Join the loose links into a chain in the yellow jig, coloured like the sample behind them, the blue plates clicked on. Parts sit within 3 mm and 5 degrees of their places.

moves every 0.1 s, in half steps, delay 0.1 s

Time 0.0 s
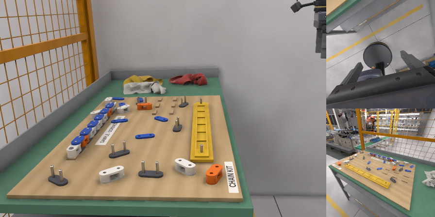C517 R619542509500600499529500596110e677460451

hold
B504500501
B513499505
B525497510
B537496515
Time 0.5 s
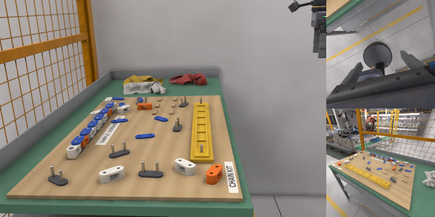C517 R616541509500600500528500596110e675460452

B547496519
B555496522
B561495524
B563495525
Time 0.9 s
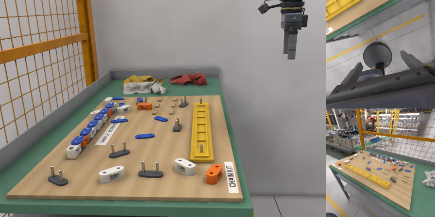C517 R591542512500600499522500598110e656460458

B563495525
B560495524
B555495522
B547496518
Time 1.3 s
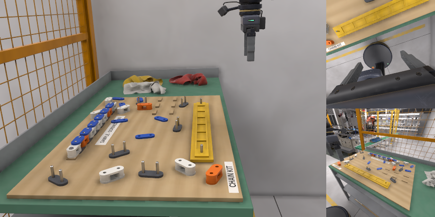C517 R561542513500600499515500599110e629460464

B537496514
R504498499 B525497510
B512499505
hold
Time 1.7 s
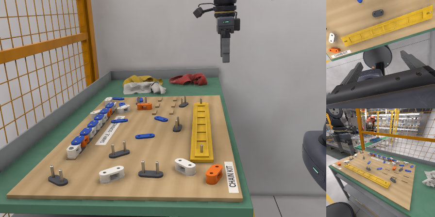C517 R545542513501600499511500599110e613460467

hold
hold
hold
R491516502500502500460
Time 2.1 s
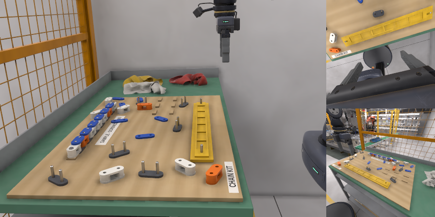C517 R545542513500600499511500599110e612460467

R481536505500502500460
R468558508500502500460
R457574512500504500462
R451584513500506500500
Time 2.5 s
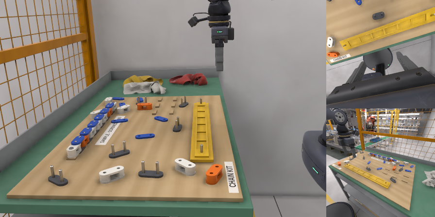C517 R540551514501600500513500599084e607461470

R449590513500506502500
R449590513502504502500
R449588513502506502500
R451584513
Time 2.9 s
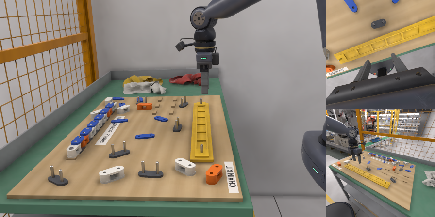C517 R529570517500600500517500599059e592466479

R455578512500504500500
R466560508500504500500
R479540504
R489518502
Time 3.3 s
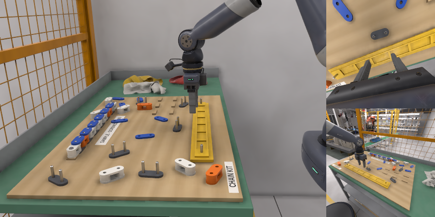C517 R520586519501600500520500598059e579474485

hold
R502498500
hold
hold
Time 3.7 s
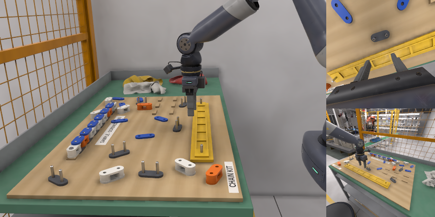C517 R519587520500600500520500598059e577476486

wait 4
R502498498 B504498500
B515494500
B527489500
B533486500
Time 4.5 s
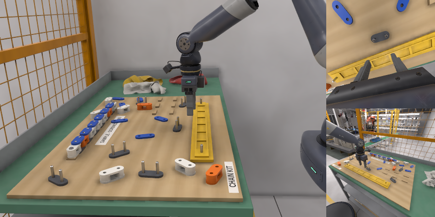C517 R518587520500600500520500598059e575475488

B527488500
R502498500 B514494500
hold
hold
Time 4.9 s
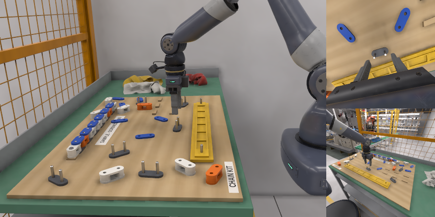C517 R506588527501600500520500598059e564475493

hold
hold
hold
hold
